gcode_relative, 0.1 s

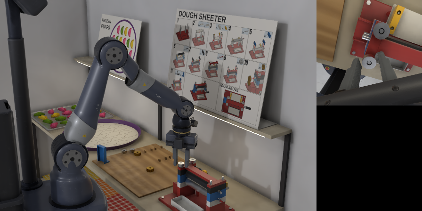R 475 -29 960, 0 1 -100, 72 -70 -1, 33. Base. Camera -227 -1352 1669, 40 87 -31, 91 -42 0

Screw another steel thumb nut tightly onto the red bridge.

G91 G1 X-0.3 Y0.4 Z-0.4 A0.0 B-0.2 C11.7 S33.4
